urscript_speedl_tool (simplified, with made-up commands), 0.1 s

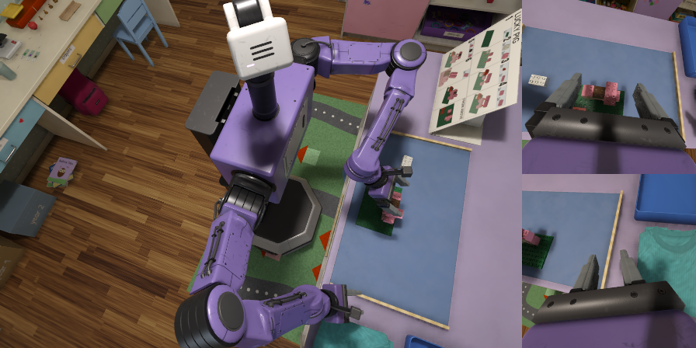R 166 931 -48, 71 71 -1, -2 0 -100, 40. L 326 887 252, 67 69 -27, -38 -1 -93, 94. Base. Camera 1077, -12 92 37, 99 13 0

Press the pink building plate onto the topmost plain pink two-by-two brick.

right: speedl(in_tool([0.000, 0.000, 0.000, 0.00, 0.00, 0.00]), a=5)
right: rq_move(146)
left: speedl(in_tool([0.004, -0.063, -0.067, 0.00, 0.00, 0.00]), a=5)
left: rq_move(0)
set_base([0.000, 0.000, 0.00])
